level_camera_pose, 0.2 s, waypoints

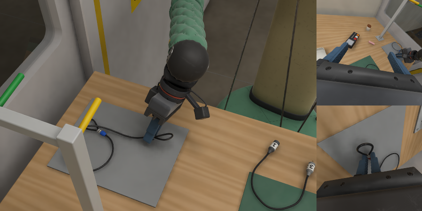R -19 735 509, -38 87 -30, -41 -45 -80, 10. L 340 523 304, -85 39 -36, -44 -16 88, 110. Base. Camera 765, 0 77 63, 100 0 0
R495684377462587470459455420010 L585631326415539464456484588110 B500500500

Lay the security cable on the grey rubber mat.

R495684377462588470459455420000 L585631326415538464456484588110
